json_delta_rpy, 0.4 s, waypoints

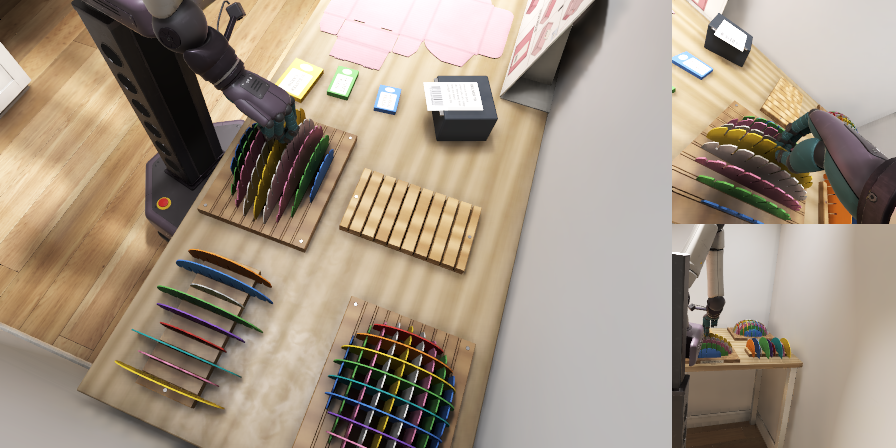R 425 -98 118, 11 0 -99, 97 23 11, 0, tips 15 42 124, 24 54 125, 6 54 125, -11 43 56, -22 42 50. Base. Camera 778 -460 754, -23 38 -90, 82 57 3

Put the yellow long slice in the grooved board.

{"arm": {"position": {"x": 0.4, "y": -0.1, "z": 7.6}, "thumb": {"thumb_x": 1.1, "thumb_y": 14.9, "thumb_z": -5.8}, "index": {"index_x": -1.9, "index_y": -7.7, "index_z": -2.9}, "middle": {"middle_x": -1.1, "middle_y": -7.7, "middle_z": -3.7}, "ring": {"ring_x": -0.2, "ring_y": 0.2, "ring_z": -0.3}, "little": {"little_x": 0.6, "little_y": -0.4, "little_z": 0.9}}, "base": {"forward": -0.1, "left": -0.1, "turn_left": 0.0}}
